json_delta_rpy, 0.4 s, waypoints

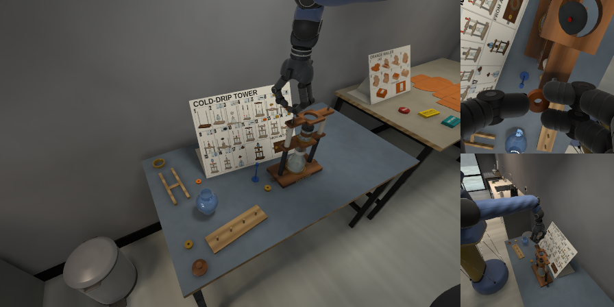R 756 -346 366, -1 1 -100, -85 -53 0, 11, tips 0 -19 158, 15 15 160, -15 15 160. Base. Head -10 43. Camera 138 -21 773, 72 -13 -69, -18 -98 0

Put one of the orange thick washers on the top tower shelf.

{"arm": {"position": {"x": 26.6, "y": -153.7, "z": 6.7}, "rotation": {"roll": -0.6, "pitch": -0.1, "yaw": 0.0}, "grip": 0.00, "thumb": {"thumb_x": 0.0, "thumb_y": 2.8, "thumb_z": -0.9}, "index": {"index_x": 0.0, "index_y": -2.7, "index_z": -1.3}, "middle": {"middle_x": 0.0, "middle_y": -3.8, "middle_z": -1.9}}}
